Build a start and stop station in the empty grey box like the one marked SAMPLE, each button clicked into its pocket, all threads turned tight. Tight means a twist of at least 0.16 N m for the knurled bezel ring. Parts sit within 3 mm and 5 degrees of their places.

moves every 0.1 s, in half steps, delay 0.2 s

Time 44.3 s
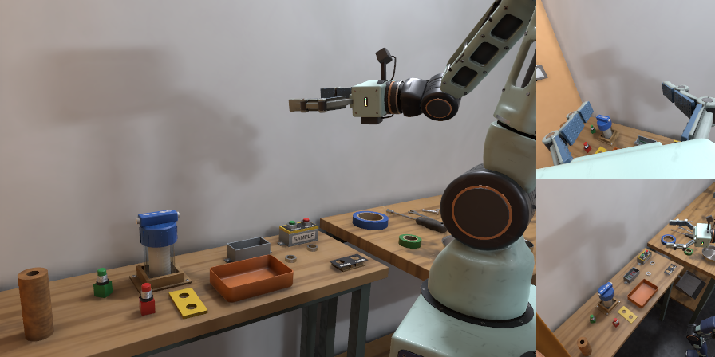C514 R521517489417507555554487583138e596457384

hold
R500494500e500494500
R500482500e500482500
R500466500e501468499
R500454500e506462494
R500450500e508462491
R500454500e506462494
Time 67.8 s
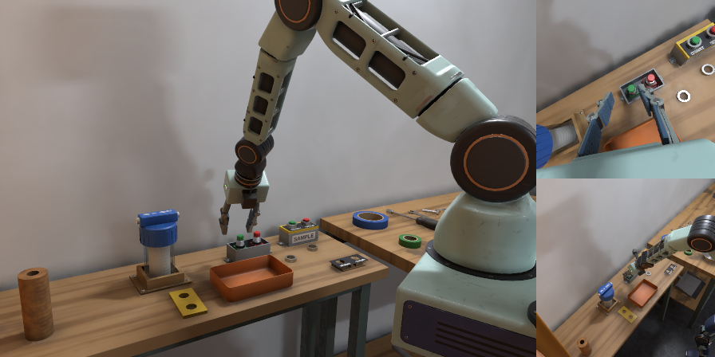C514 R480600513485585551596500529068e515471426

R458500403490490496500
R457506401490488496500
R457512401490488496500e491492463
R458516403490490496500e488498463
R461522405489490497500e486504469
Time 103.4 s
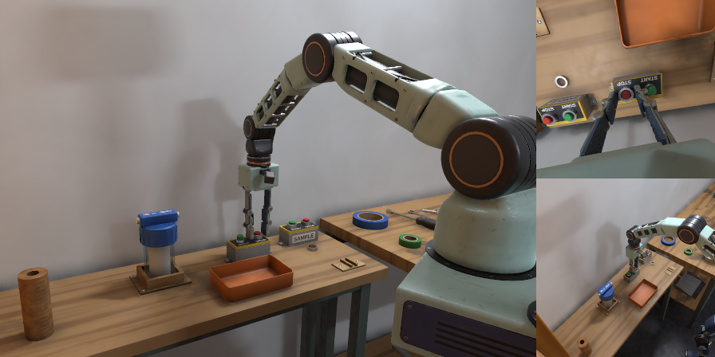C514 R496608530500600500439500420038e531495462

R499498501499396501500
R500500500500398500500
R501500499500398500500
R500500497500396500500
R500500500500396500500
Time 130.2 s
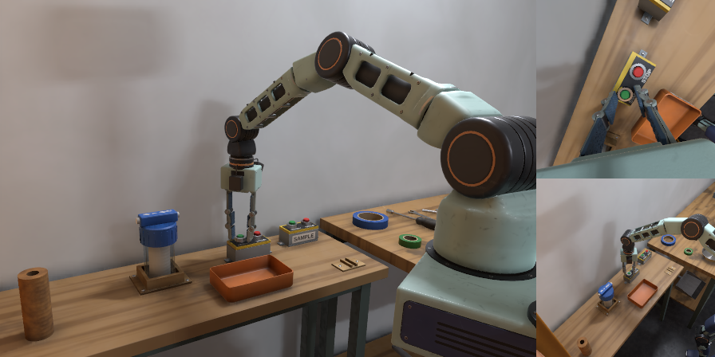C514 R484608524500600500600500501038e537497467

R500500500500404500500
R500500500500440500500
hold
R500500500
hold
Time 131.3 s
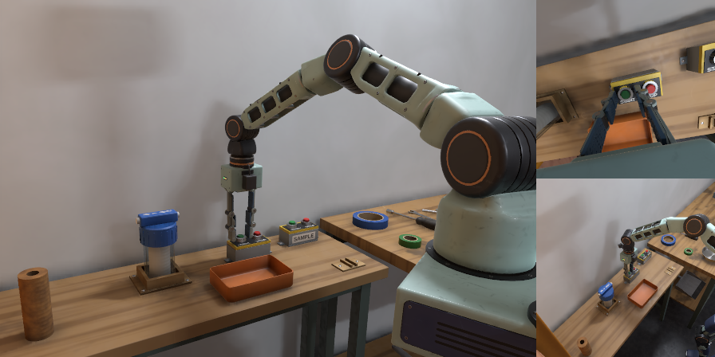C514 R484608524500600500584501554033e541499469

hold
hold
R500500500500508500500
R500500500500546500500
R500500500500586500500
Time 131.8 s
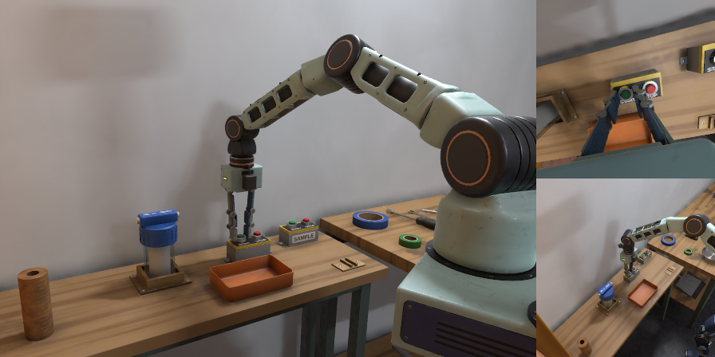C514 R484608524500600500588500548030e541498469

R500500500500604500500
R500500500500608500500
R500500500500608500500
R500500500499608499500
R500500500499608499500
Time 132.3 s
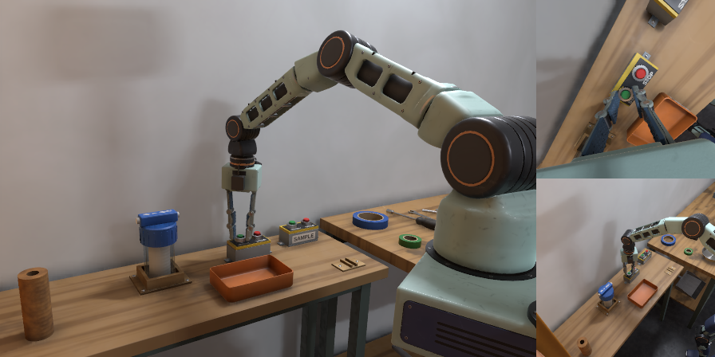C514 R484608524500600500593501463030e536496466

R500500500500610500500
R500500500500610500500
R500500500500608500500
R500500500500606500500
R500500500500610500500
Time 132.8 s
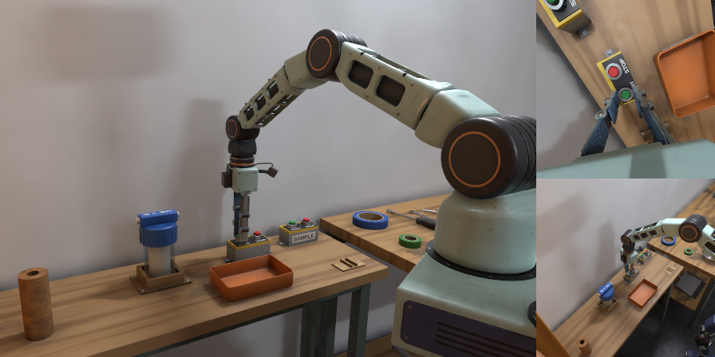C514 R484608524500600500516500401030e530495462

R500500500500610500500
R500500500500608500500
R500500500500610500500
R500500503500608500500
R500500503500608500500e473508482
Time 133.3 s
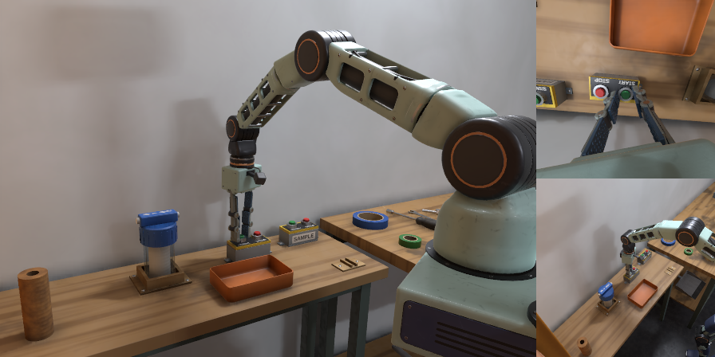C514 R484608523499600500417500444030e524495458

R501502501500608500500
R500502500500608500500
R500502500499608499500
R500502500499608499500
R500502500500608500500
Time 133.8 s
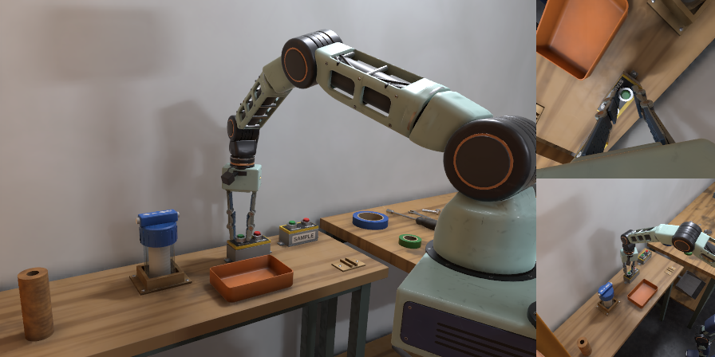C514 R484608524499600500405500533030e518497454

R501502499500608500500
R500502500500608500500
R500502500500608500500
R500502500500610500500
R500502500500610500500
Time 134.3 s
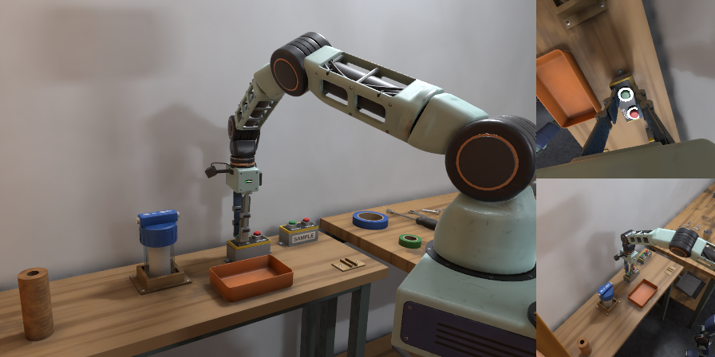C514 R484608523499600500489500599030e514500450

R500502500501602499500
R500502500501564499500
hold
R500500503
R500500503500500500500
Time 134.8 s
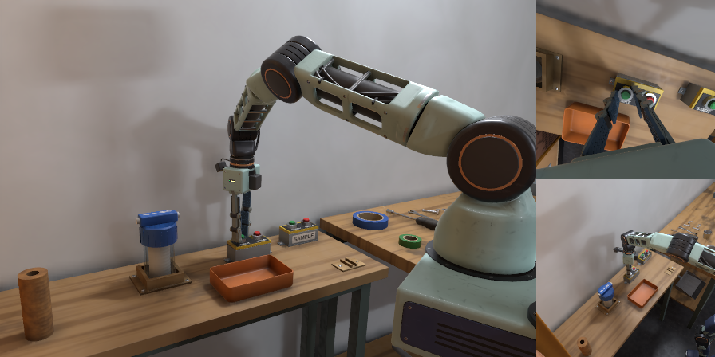C514 R484608523500600500547500588030e510502447

hold
R501502501500500500510
R501502501500500500508
hold
hold
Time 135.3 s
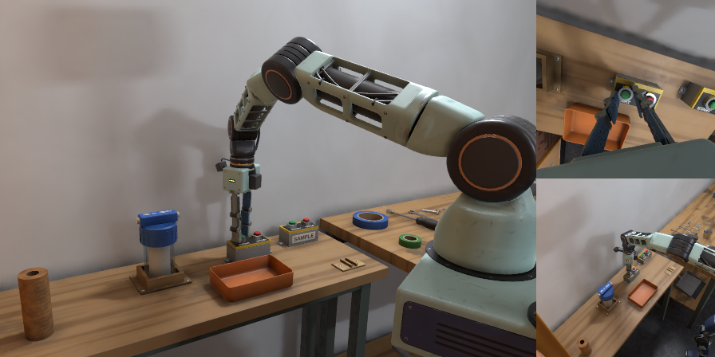C514 R484608524500600499547501588038e511502448

R499498499500492500500
R499500499500454500500
R500500500501414499500
R500500500503394500500
R500498500501392501500
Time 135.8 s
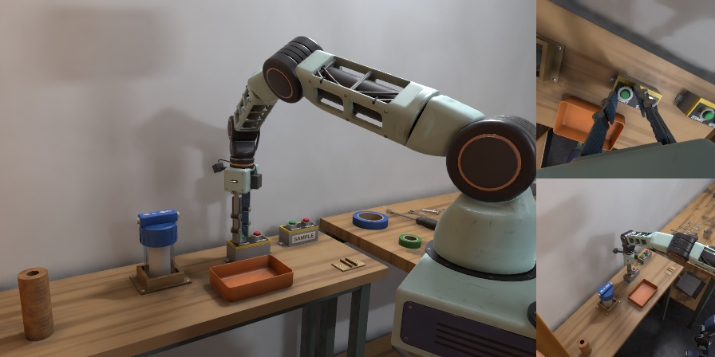C514 R484608524500600500504500600038e512501449

R500500500500392500500e514492514
R499500501500392500500
R500500500500392500500
R500498500500392500500
R500500500500392500500
